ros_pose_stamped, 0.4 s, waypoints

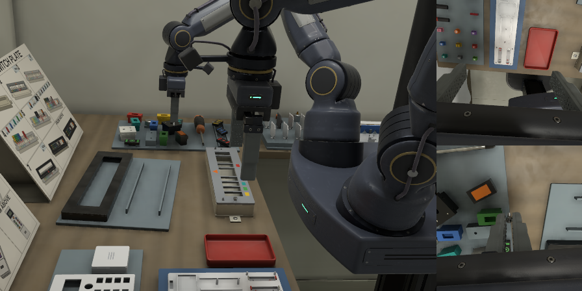R 451 -336 106, 1 0 -100, 0 100 0, 8. L 361 249 255, 0 0 -100, 0 -100 0, 110. Base. Camera 481 869 529, -12 -91 -38, -99 10 7
right_pose: {position: {x: 0.4511, y: -0.3364, z: 0.1060}, orientation: {x: -0.002, y: 1.000, z: -0.002, w: 0.004}}
right_gripper: {position: 0.0079}
left_pose: {position: {x: 0.3614, y: 0.2488, z: 0.2552}, orientation: {x: -1.000, y: 0.000, z: 0.001, w: 0.001}}
left_gripper: {position: 0.1100}
base: {forward: 0.0000, left: 0.0000, turn_left: 0.000}

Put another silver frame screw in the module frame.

right_pose: {position: {x: 0.3493, y: -0.2878, z: 0.1028}, orientation: {x: -0.002, y: 1.000, z: 0.000, w: 0.002}}
right_gripper: {position: 0.0000}
left_pose: {position: {x: 0.3617, y: 0.2486, z: 0.2551}, orientation: {x: -1.000, y: 0.000, z: 0.001, w: 0.001}}
base: {forward: 0.0001, left: 0.0000, turn_left: 0.000}
